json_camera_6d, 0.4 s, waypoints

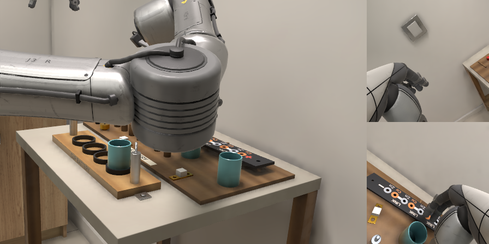R 19 -7 902, -7 96 28, 82 -11 57, 55, tips 13 15 134, 26 86 135, 7 87 135, -11 43 71. L -366 -334 1184, -7 96 28, -81 11 -58, 104, tips 9 10 133, 25 -112 135, 6 -113 135, -11 -113 131. Base. Camera 343, 7 -96 -28
{"right": {"position": [0.019, -0.007, 0.902], "rotation": [-0.575, -0.269, 0.773, 0.816, -0.111, 0.568], "gripper": 0.055, "thumb": [0.013, 0.015, 0.134], "index": [0.026, 0.086, 0.135], "middle": [0.007, 0.087, 0.135], "ring": [-0.011, 0.043, 0.071]}, "left": {"position": [-0.366, -0.334, 1.184], "rotation": [0.587, 0.265, -0.765, -0.807, 0.112, -0.580], "gripper": 0.104, "thumb": [0.009, 0.010, 0.133], "index": [0.025, -0.112, 0.135], "middle": [0.006, -0.113, 0.135], "ring": [-0.011, -0.113, 0.131]}, "base": [0.000, 0.000, 0.000]}

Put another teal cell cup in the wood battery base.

{"right": {"position": [0.019, 0.028, 0.920], "rotation": [-0.575, -0.269, 0.773, 0.816, -0.111, 0.568], "gripper": 0.054, "thumb": [0.013, 0.015, 0.134], "index": [0.026, 0.086, 0.135], "middle": [0.007, 0.087, 0.135], "ring": [-0.011, 0.043, 0.071]}, "left": {"position": [-0.366, -0.334, 1.185], "rotation": [0.587, 0.265, -0.765, -0.807, 0.112, -0.580], "gripper": 0.104, "thumb": [0.009, 0.010, 0.133], "index": [0.025, -0.112, 0.135], "middle": [0.006, -0.113, 0.135], "ring": [-0.011, -0.113, 0.131]}, "base": [0.000, 0.000, 0.000]}
